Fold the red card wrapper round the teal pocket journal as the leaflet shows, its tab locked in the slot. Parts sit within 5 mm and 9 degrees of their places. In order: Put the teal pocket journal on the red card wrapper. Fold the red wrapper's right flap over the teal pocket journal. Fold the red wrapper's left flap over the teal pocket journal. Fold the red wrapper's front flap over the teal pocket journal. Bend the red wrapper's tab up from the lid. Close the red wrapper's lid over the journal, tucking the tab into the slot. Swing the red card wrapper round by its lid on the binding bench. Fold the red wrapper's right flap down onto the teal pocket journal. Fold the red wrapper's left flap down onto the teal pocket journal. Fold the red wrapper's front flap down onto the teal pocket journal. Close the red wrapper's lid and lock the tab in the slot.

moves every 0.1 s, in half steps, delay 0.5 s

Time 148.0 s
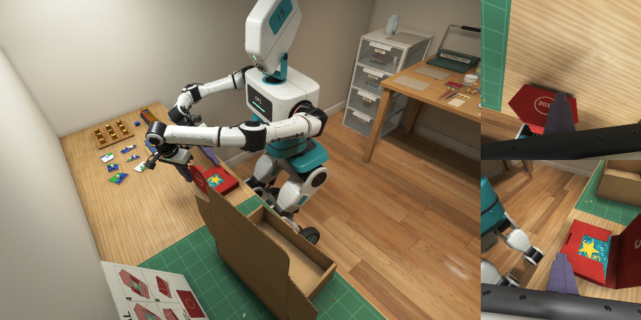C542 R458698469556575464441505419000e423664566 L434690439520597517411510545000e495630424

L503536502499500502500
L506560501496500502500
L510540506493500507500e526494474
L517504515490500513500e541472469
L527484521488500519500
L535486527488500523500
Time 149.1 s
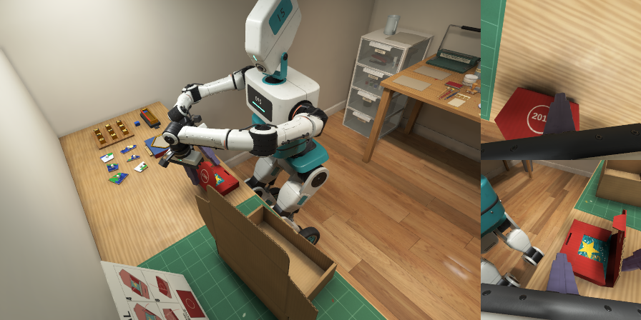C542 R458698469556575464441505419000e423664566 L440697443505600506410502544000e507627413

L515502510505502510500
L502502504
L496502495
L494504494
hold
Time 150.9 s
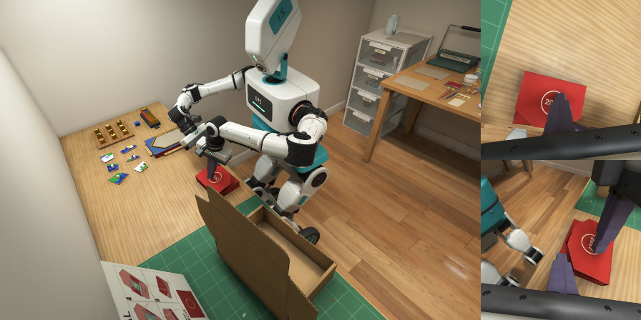C542 R458698469556575464441505419000e423664566 L451696448477597509414476544000e529627401

L509504508
L518504513
L522502518
L522504518
L520508517e504494500
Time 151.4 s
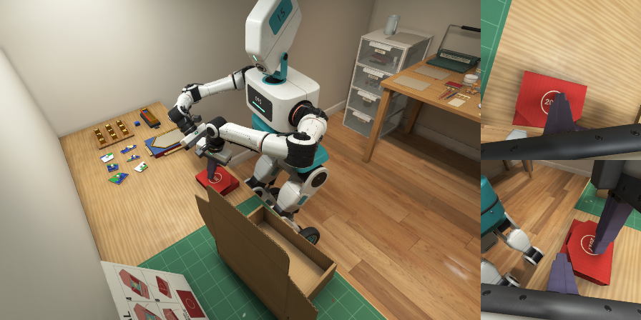C542 R458698469556575464441505419000e423664566 L451697448477597509414476544000e529627400

L514510511e504494500
L504510505
L502510501
L500510500
hold
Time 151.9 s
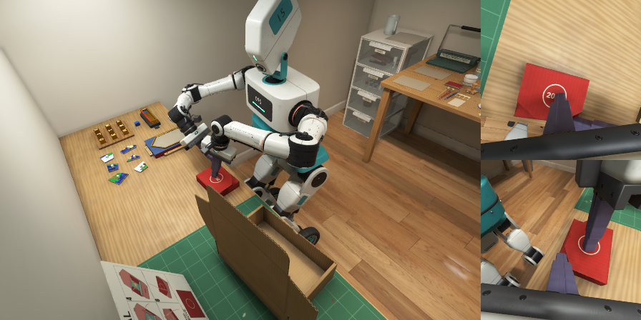C542 R458698469556575464441505419000e423664566 L456698452477597508414476544000e530627400

hold
L500504500
L500500500
L500496500
L500492500
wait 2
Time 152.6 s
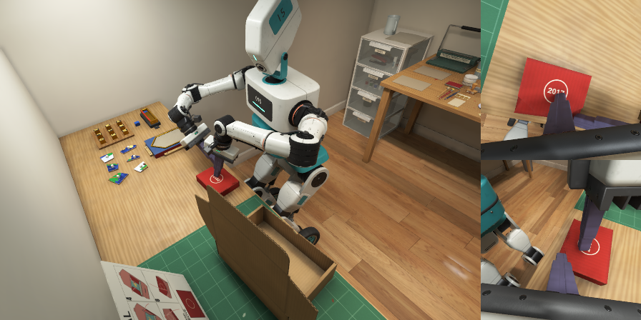C542 R458698469555575464441505419000e423664566 L457699453477597508414476544000e531626400

hold
R499504502 L500500500
R499498502
R497488508
R497480512
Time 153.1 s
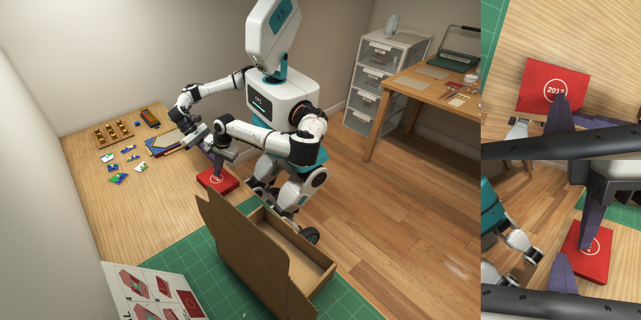C542 R458698469556575464441505419000e423664566 L458698453477597509414476544000e531626400

R498484511
hold
R500500500
hold
hold
hold
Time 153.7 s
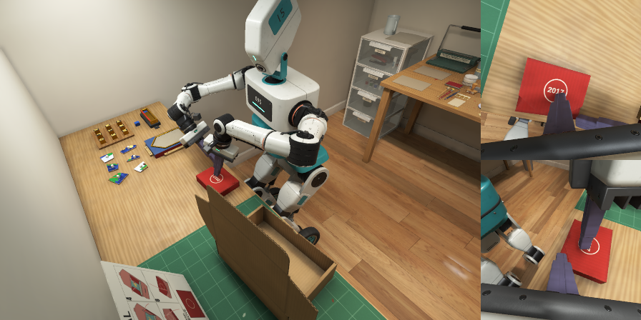C542 R457695471555576465441505420000e422663567 L458698453477597509414476544000e531626400

hold
R502500501
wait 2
R500502500
hold
R497490505500500500511 L503486495500500500510
R488470516 L507462488500500500508
R482458522500500500540 L518448478500500500537
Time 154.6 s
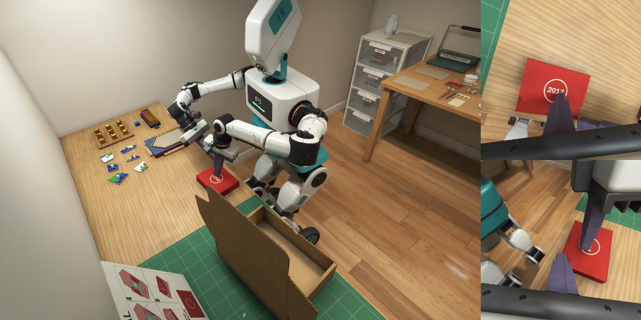C542 R458695471555576465441505420000e422662567 L458698453477597509414476544000e531626400

R482458522 L528450466
R485460521500500500540 L535454456500500500540
R483460520500500500536 L536456454500500500540
R485460521500498500540 L537460455501500498540e552502492
R483462520500498500529 L536460457498500499540e551500494
R484462518500500500538 L536460457498500499540e544502497
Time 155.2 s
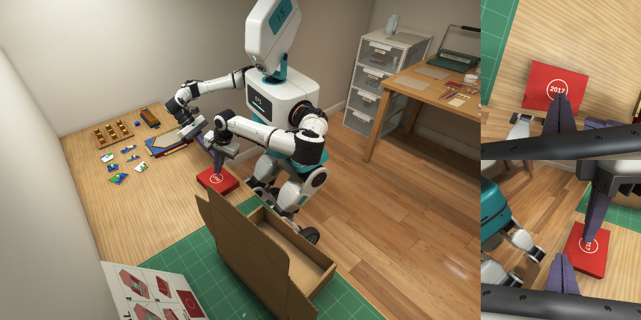C542 R455688474555576464441505420022e422659570 L460689450477597509414476544006e538625399

R486462519 L534462457498500499540
R489470514 L525472468501500498540
R493488507 L511488486501500498539
hold
R500500500
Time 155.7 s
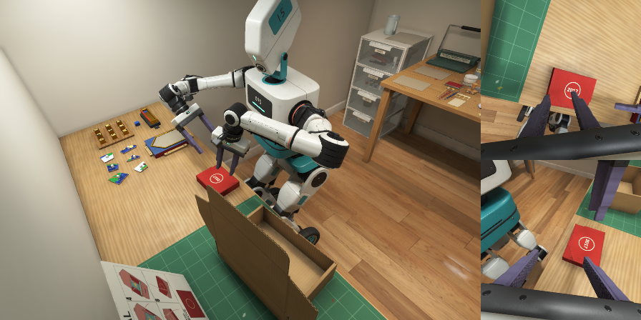C542 R451679479555576465441505419099e421655573 L469679438477597509414475544049e550625397

hold
hold
hold
hold
hold
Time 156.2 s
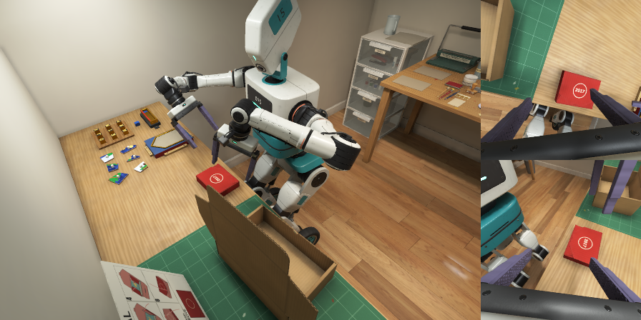C542 R448673483555576464441505419128e421652574 L475673432477597509414476544128e556627396

hold
hold
hold
hold
hold
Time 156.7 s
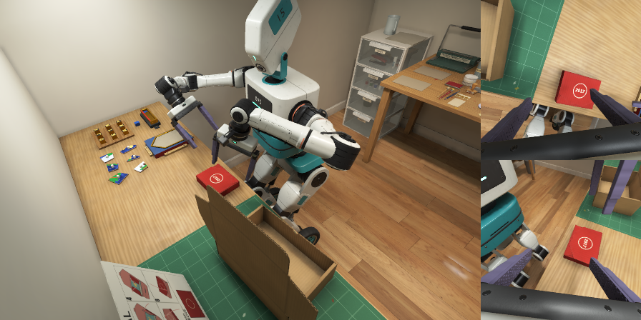C542 R448673482555576465441505419128e421652574 L475673432478597509414476544128e556627396

hold
hold
hold
